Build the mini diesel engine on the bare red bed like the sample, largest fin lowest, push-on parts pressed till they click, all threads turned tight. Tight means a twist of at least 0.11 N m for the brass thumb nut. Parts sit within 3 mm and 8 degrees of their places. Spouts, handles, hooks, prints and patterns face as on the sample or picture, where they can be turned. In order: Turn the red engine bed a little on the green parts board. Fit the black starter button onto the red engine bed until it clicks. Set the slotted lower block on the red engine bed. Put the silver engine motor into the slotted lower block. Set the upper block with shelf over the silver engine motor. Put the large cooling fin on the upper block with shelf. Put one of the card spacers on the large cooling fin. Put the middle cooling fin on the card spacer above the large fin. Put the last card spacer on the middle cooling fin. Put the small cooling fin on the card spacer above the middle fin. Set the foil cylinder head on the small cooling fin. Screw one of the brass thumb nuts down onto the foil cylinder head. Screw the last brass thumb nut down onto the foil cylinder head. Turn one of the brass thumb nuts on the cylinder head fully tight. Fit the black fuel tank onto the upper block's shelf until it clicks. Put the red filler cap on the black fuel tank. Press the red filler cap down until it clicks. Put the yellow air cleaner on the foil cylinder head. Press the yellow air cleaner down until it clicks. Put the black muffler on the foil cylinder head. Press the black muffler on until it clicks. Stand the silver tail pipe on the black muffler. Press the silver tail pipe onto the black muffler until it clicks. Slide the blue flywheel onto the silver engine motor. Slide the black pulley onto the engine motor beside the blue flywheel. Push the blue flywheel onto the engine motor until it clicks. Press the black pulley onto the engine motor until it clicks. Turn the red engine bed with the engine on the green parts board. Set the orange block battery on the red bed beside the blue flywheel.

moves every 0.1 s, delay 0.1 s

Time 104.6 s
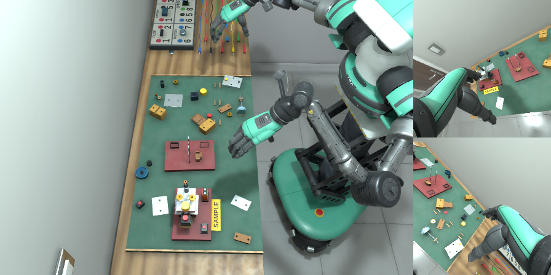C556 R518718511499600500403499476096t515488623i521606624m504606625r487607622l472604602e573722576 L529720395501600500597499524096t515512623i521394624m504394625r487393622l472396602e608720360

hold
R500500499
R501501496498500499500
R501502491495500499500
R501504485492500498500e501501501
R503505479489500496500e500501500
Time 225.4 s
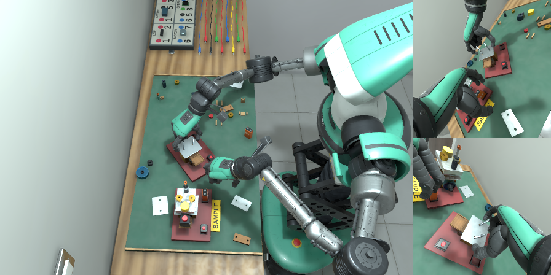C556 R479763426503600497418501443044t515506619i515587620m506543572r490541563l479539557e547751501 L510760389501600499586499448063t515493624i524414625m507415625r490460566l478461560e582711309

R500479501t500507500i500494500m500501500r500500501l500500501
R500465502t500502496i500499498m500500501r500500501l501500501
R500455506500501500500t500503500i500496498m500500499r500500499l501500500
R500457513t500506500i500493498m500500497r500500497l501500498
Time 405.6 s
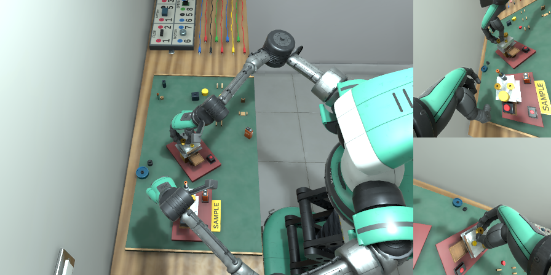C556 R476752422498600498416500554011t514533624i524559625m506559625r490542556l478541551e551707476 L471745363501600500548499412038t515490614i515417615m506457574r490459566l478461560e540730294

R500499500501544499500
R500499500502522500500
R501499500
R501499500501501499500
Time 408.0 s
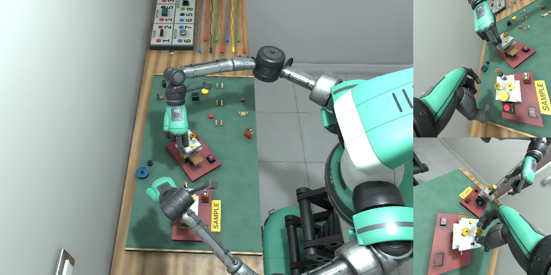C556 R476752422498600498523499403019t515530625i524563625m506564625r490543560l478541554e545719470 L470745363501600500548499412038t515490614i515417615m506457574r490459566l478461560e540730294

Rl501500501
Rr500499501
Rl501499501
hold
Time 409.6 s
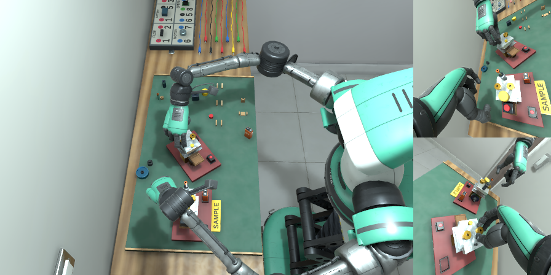C556 R476752422498600501464500407011t514534624i524560625m505559624r490540560l479540554e556717484 L471745363501600500548499412038t515490614i515417615m506457574r490459566l478461560e540730294

R500499499499553500500
R500499498499552500500r500501497l500501498
R500499498499552500500e507482503
R500499498500553501500
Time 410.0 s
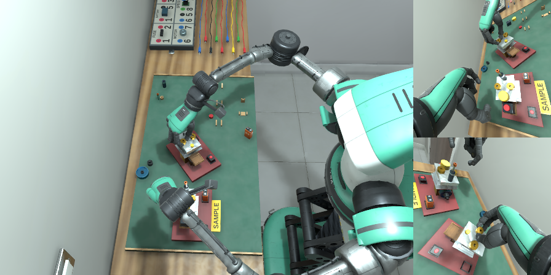C556 R476752422499600500411499455011t514534624i524560625m505559624r490541557l479541552e562712489 L471745363501600500548499412038t515490614i515417615m506457574r490459566l478461560e540730294

R500499499500555500500
R500499499500557500500r499501499l499501499
R499499499501558500500e473486467
R499499499501558500500
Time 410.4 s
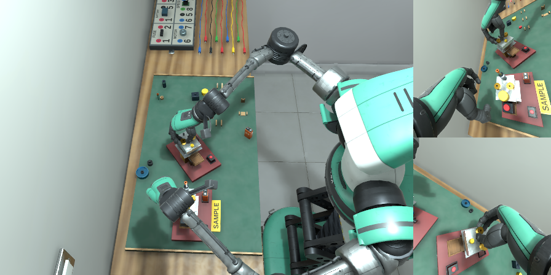C556 R476752422499600499405499531011t514534624i524560625m505559625r490541556l478542551e555706481 L471745363501600500548499412038t515490614i515417615m506457574r490459566l478461560e540730294

R500499499501558500500r500502499e471490456
R500498500501549499500
R500498500501529499500
hold
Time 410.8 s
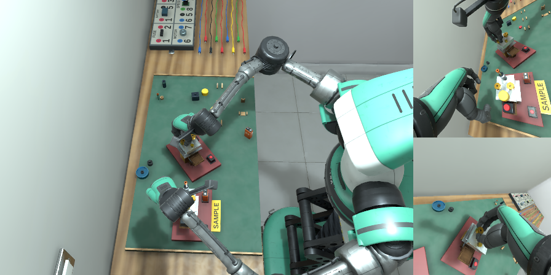C556 R476753421499600499442500582011t514534624i524560625m505559625r490543556l478542551e546704467 L470745362501600500548500412038t515490614i515417615m506457574r490459566l478461560e540730294

hold
hold
R500499500
hold
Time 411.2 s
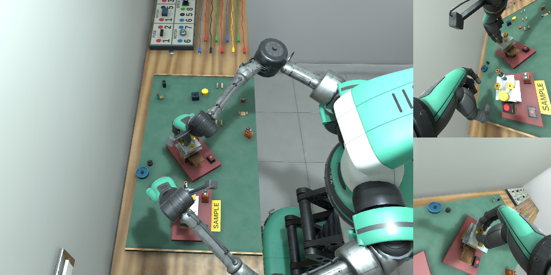C556 R476753421499600499444500583011t514534624i524560625m505559625r490543556l478542551e546704467 L471745362501600500548499412038t515490614i515417615m506457574r490459566l478461560e540730294

R500499501
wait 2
R500499501500498500500t502513496i499493498m500495498
R500498500500491500500t500502500i500499500m500499500
R500498500500473500500t500499500i500501500m500501500
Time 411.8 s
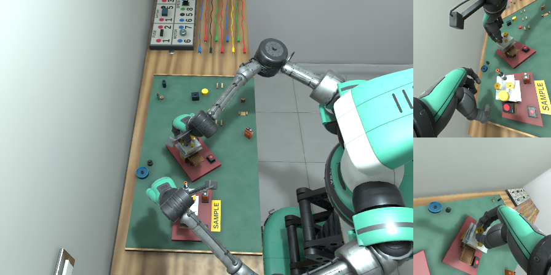C556 R476752421499600499439500580012t514533624i524561625m505559625r490543556l478542551e547704468 L471745362501600500548500412038t515490614i515417615m506457574r490459566l478461560e540730294

R500498500500455500500t500499500i500501500m500502500e522501535
R501498500500445500500t500499499i500502499m500502499
R501498500500443500500i500502500
R501499500500443500500m500501500e526512532
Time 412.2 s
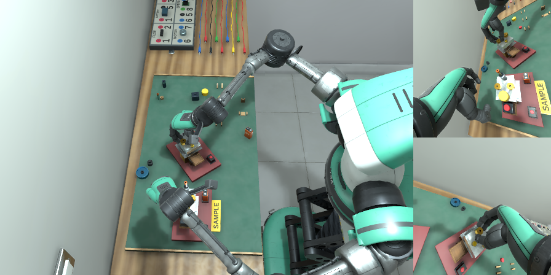C556 R476752422499600500402499522016t514531624i524563625m505562624r490543556l478542551e556707482 L471745363501600500548500412038t515490614i515417615m506457574r490459566l478461560e540730294

R500499500500443501500t500499500
R500499500499445501500i500499500
R500500501499447500500
R499500501499448500500
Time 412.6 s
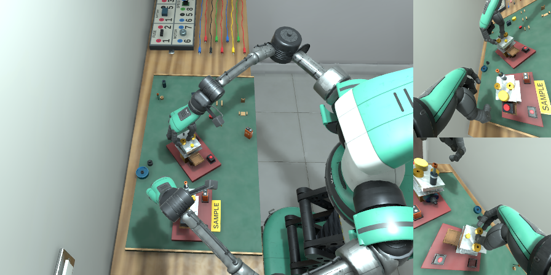C556 R476751422498600501415499447017t514530624i524562625m505562625r490543556l478542551e562712489 L471745363501600500548499412038t515490614i515417615m506457574r490459566l478461560e541730294

R499501500500448500500i500501500m501501500r500498504l501498504
R500501499500447500500r500499504l500499503
R500501499500444500500l500499503e473508472
R500501499500443500500r500500503l500500503
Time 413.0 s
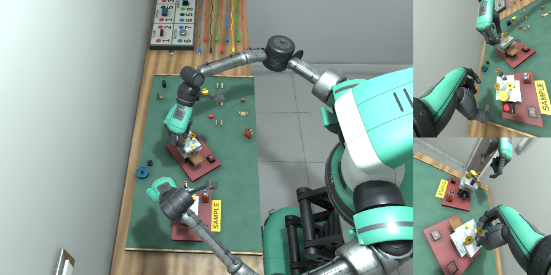C556 R476752422498600500474499404018t514530624i524563625m506563625r490542559l478540554e554717482 L471745363501600500548499412038t515490614i515417615m506457574r490459566l478461560e540730294

R500501499500443500500r500500503
R501501499500456500500m500501500r500501503l500501503
R501500499500478500500r500500502l501500502
R501500500501494500500t501500500r500500502
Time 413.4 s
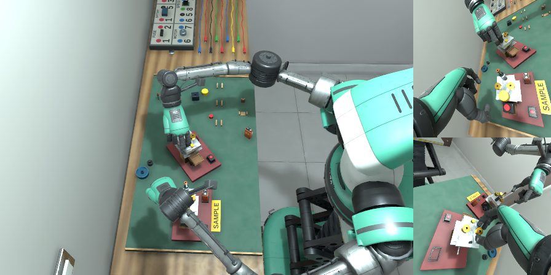C556 R476753422498600498532499405019t514529624i524563625m506564625r490542563l478541557e544718467 L470745362501600500548500412038t515490614i515417615m506457574r490459566l478461560e540730294

R501499501
Rr500498503l501499502
Rt500505500i500496500m500496500
R500500500
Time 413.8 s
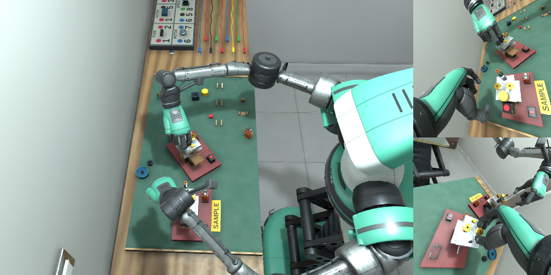C556 R476752422498600498533499405018t515530624i524563625m506563625r490540566l479539559e544718467 L471745363501600500548499412038t515490614i515417615m506457574r490459566l478461560e540730294

R500500500500501500500t500499500i500496500m500496500
R501500500500502500500t500501500
R501500500500503500500t501509498i499497499m500497499r500500499l500500499
R500500500500504500500t502519494i498493497m500495497r500500497l500500497
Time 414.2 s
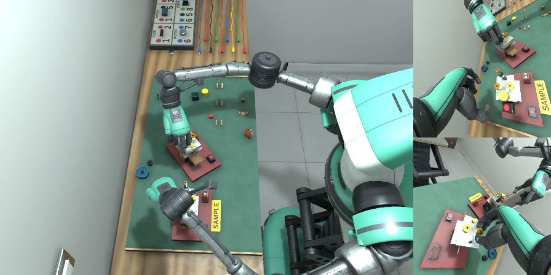C556 R476752422498600499530499405014t515531625i524559625m506560625r490540566l479539559e544718468 L471745362501600500548499412038t515490614i515417615m506457574r490459566l478461560e540730294

R500500500500517500500t503523492i498491497m500492496e511498519
R500500500500537500500r500500497l501500497
R501499500500552500500t502521493i498490497m499492497r500500497l501501498
R501499500499557500500t502520493r500500497l501501498e534494541
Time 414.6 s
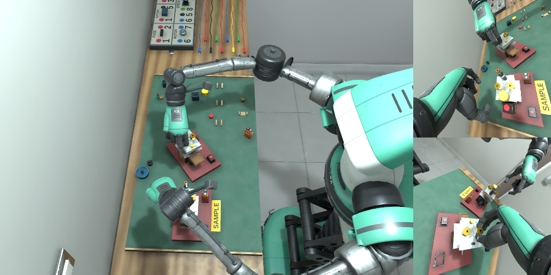C556 R476752422498600500486500401011t515533624i524559625m506560624r490540562l479540556e552718480 L471745363501600500548499412038t515490614i515417615m506457574r490459566l478461560e540730294

R501499500499556500500r500500497l500500498
R500499499499554501500
R500500499499552501500i498489496m500491496r500501497l500500498
R500499499499552500500e507482503
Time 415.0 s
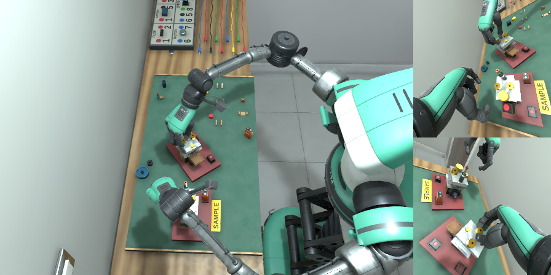C556 R476752422498600500421498438011t515534624i524559625m505560625r490540559l479540553e562713489 L471745362501600500548499412038t515490614i515417615m506457574r490459566l478461560e540730294

R500500499499553499500
R500500499500555500500r500501498l500501499
R500500500500557500500
R500500500500558500500e474485468
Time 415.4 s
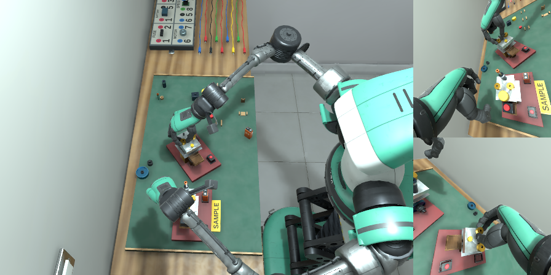C556 R476752422498600499400498509011t514534624i524559625m505560625r490541557l479541552e558707485 L471745363501600500548499412038t515490614i515417615m506457574r490459566l478461560e540730294

R500500500500558499500r499501499l500501499
R500499500501558499500
R500499500501551499500e474493457
R500499500501531499500
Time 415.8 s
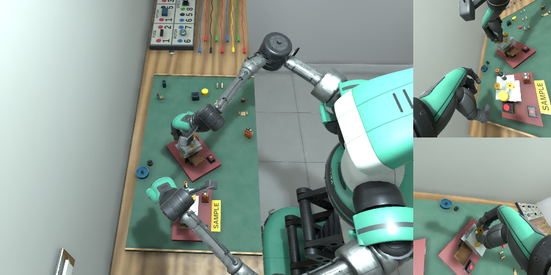C556 R476752421498600499435500576011t514533624i524559625m505559624r490542556l478542551e548703469 L471745362501600500548499412038t515490614i515417615m506457574r490459566l478461560e540730294

R501499501501512499500
hold
hold
R501499500500497499500t502513496i499493498m500495498r500501500
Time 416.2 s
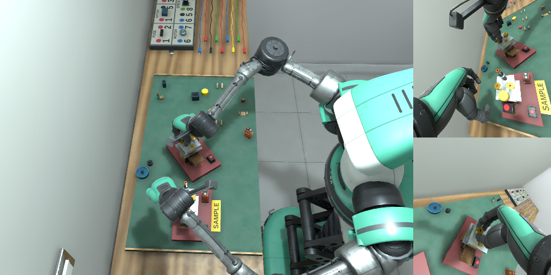C556 R476752421498600500443499582011t514533624i524559625m505559624r490542556l478542551e546702467 L471745362501600500548500412038t515490614i515417615m506457574r490459566l478461560e540730294

R500499500500491499500t500503499i500498499m500499499r500501500
R500499500500474500500t500499500i500501500m500501500r500499500
R500498500500456500500t499499500i500501500m500501500r500499500
R501498501500445500500t500499500i500502500m500502500e527507541
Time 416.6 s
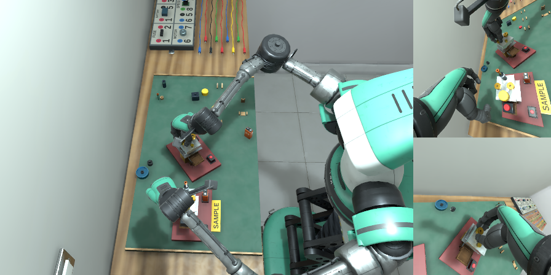C556 R476752421499600500419499559015t515531624i524561625m505561625r490542556l478542551e551704474 L470745362501600500548500412038t515490614i515417615m506457574r490459566l478461560e540730294

R501498501500443500500t499499500i500502500m500502500
R501498500500442500500
R501500500500443500500m500500499e520514524
R500500500500445500500m500499500
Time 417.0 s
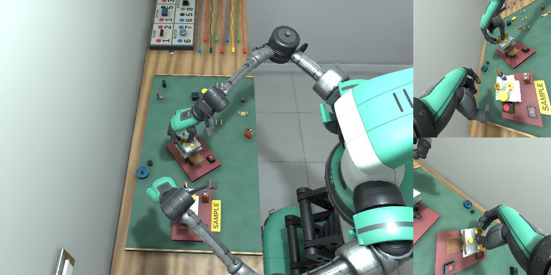C556 R476751422499600501402499482017t514530624i524562625m505563625r490542556l478542551e561708487 L471745363501600500548499412038t515490614i515417615m506457574r490459566l478461560e540730294

R499499500499447500500
R499499500499447500500
R500500501499448500500
R500501500500447500500t501500500i500501500m500501500r500499502l500499501e480512482
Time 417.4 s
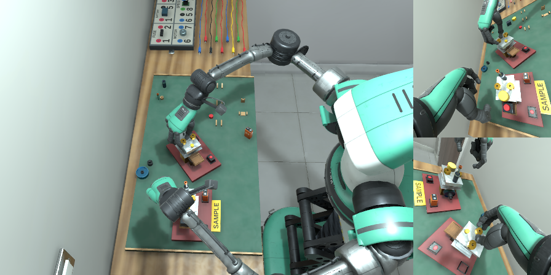C556 R476751422498600501439499420017t514530624i524563625m505562625r490542556l478542551e560714487 L471745363501600500548500412038t515490614i515417615m506457574r490459566l478461560e540730294

R500501499500445500500m501501500r500499506l501497503
R500501499500443500500
R500502499500442500500m501501500l501499505e466502451
R500501499500456500500i499500500r500500502
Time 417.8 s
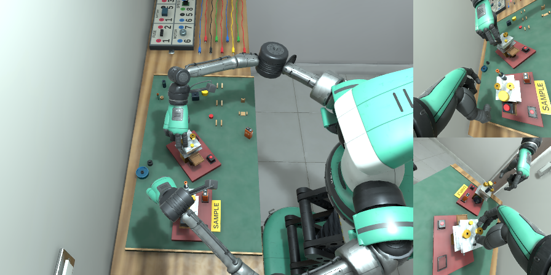C556 R476752422498600499514499401018t515530624i524563625m506563625r490541562l479539555e547717473 L471746363501600500548499412038t515490614i515417615m506457574r490459566l478461560e540730294

R500499499500478500500r500500502
hold
hold
R501500500t500502500i500499500r500500503l500500503
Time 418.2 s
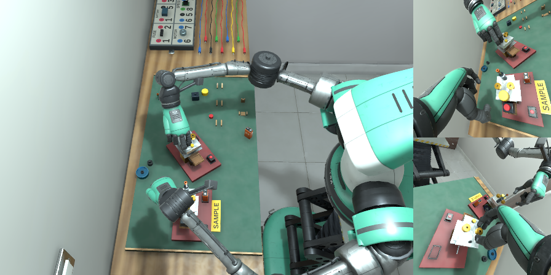C556 R476752422498600498533499405019t515530625i523563625m506563625r490541564l479539557e544717467 L471745363501600500548499412038t515490614i515417615m506457574r490459566l478461560e540730294

Rt500506500i500495500m500496501
Rt500501500l500500502
R500500500500501500500i500495500m500495500
R500500500500502500500t500508498i500497499m500498499
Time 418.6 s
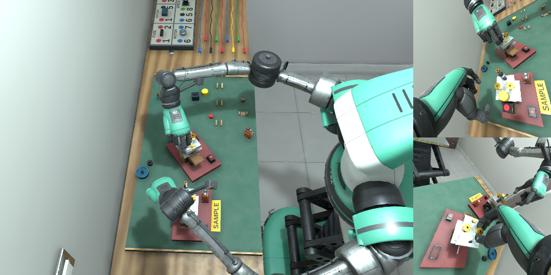C556 R476752422498600499532499405015t515530625i524560626m506560626r490541566l479539560e544717467 L471745363501600500548499412038t515490614i515417615m506457574r490459566l478461560e540730294

R500500500500504500500t502519494i499493497m500494497r500500497l500500498
R500500501500508500500t503529489i498489495m499490494l501500497
R500500500500525500500t503530488i498487495m499489494r500500497
R500499500500544500500i497487495m499488494r500500497l501501497e528499542
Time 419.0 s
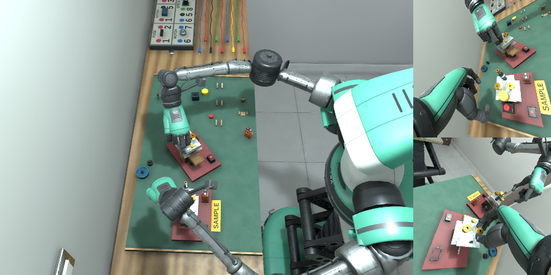C556 R476753422498600499516500401011t515533624i524559625m506559624r490541563l479539557e547717472 L470746363501600500548499412038t515490614i515417615m506457574r490459566l478461560e540730294

R501499500500555500500m500489495r500500497
R501499500499557500500t503525491i497488496m500491496r500500497l500500498
R500499499499555501500t504526489i498487495m500489495r500500497l500500498e528486527
R500499499499553501500t504528488i498486494m499488494l500500498
